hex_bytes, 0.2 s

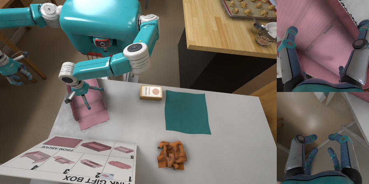R -553 589 375, 1 100 0, -4 0 -100, 44, tips 0 -29 123, 28 0 123, 0 29 123, -29 0 123. L -258 680 326, 3 100 0, -92 2 -39, 126, tips 0 96 108, 80 0 118, 0 -95 110, -82 0 117. Base. Camera 1488, 4 88 47, 100 -5 0

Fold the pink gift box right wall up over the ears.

800800800800800800A6F8008008008008008008008008008008008007D68497F47E97F199E000800800800800800800800800800800800800800800800
